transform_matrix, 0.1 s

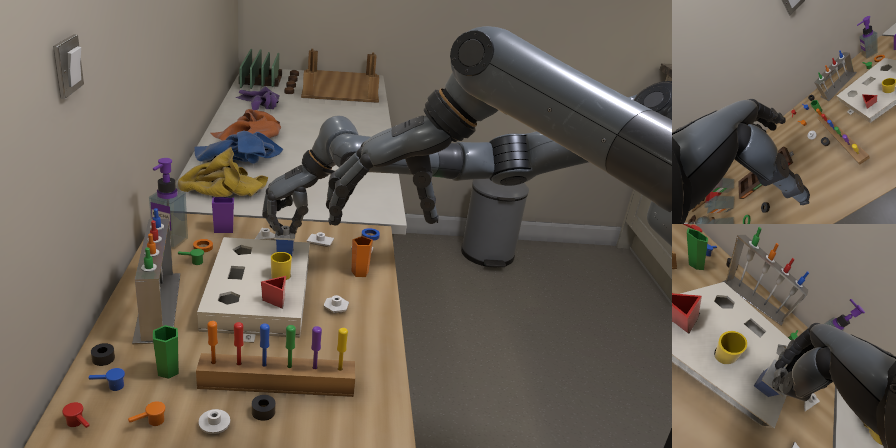R 742 -379 110, -1 1 -100, 100 -3 -1, 10, tips 17 32 124, 25 59 125, 6 59 125, -14 43 56. L 638 100 395, 1 0 -100, -98 17 -1, 96, tips 17 13 122, 29 -106 123, 6 -107 125, -18 -107 121. Base. Camera 793 831 764, -11 -88 -47, -99 10 6
right matrix: 0.029 1.000 -0.007 0.742 1.000 -0.029 0.005 -0.379 0.005 -0.008 -1.000 0.110; gripper: 0.010; thumb: 0.017 0.032 0.124; index: 0.025 0.059 0.125; middle: 0.006 0.059 0.125; ring: -0.014 0.043 0.056
left matrix: -0.174 -0.985 0.014 0.638 -0.985 0.174 -0.003 0.100 0.000 -0.014 -1.000 0.395; gripper: 0.096; thumb: 0.017 0.013 0.122; index: 0.029 -0.106 0.123; middle: 0.006 -0.107 0.125; ring: -0.018 -0.107 0.121
base: 0.000 0.000 0.000

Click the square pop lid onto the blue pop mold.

right matrix: 0.029 1.000 -0.013 0.742 1.000 -0.029 0.006 -0.379 0.005 -0.013 -1.000 0.105; gripper: 0.000; thumb: 0.019 0.054 0.116; index: 0.024 0.048 0.121; middle: 0.006 0.047 0.120; ring: -0.013 0.043 0.056
left matrix: -0.174 -0.985 0.012 0.639 -0.985 0.174 -0.003 0.100 0.000 -0.013 -1.000 0.394
